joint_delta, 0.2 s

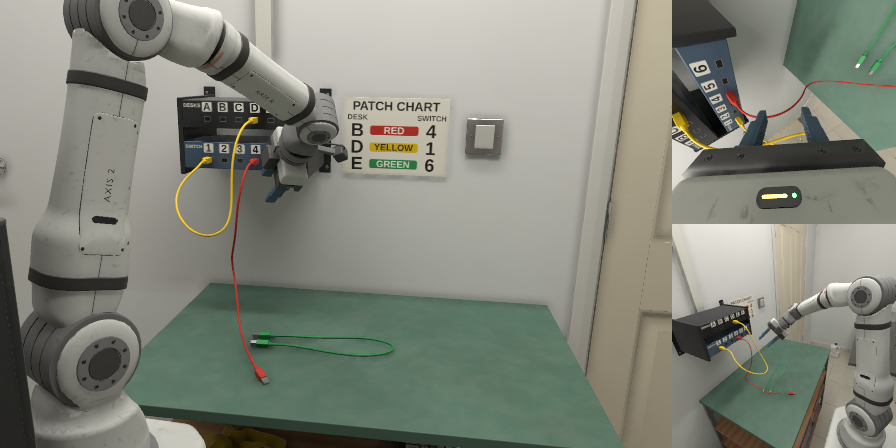R joints 29 7 110 58 61 -2, 564 -86 1169, 55 55 -63, -57 -30 -76, 49. Torso joints 481. Base. Camera -507 -427 1380, 95 18 -25, 19 -98 1

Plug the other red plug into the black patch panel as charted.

R482466526406443608500
